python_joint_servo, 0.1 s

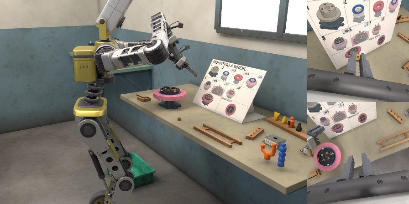R joints 105 44 -67 122 -90 99 63, 405 -125 345, 48 13 -87, 26 -97 0, 20. L joints 82 40 -81 114 -138 70 64, 547 91 208, 74 -20 -64, -26 -97 0, 10. Torso joints 414. Base. Camera 128 -1735 619, 9 95 -30, 100 -10 0
right.servo_j([1.836, 0.765, -1.177, 2.130, -1.572, 1.728, 1.102])
right.gripper.move(0.020)
left.servo_j([1.427, 0.704, -1.419, 1.984, -2.411, 1.219, 1.112])
left.gripper.move(0.010)
torso.move(0.414)
base.move(0.000, 0.000, 0.000)

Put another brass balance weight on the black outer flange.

right.servo_j([1.834, 0.767, -1.177, 2.129, -1.574, 1.727, 1.100])
left.servo_j([1.427, 0.701, -1.419, 1.980, -2.411, 1.219, 1.112])
left.gripper.move(0.000)
base.move(-0.050, -0.002, 0.090)
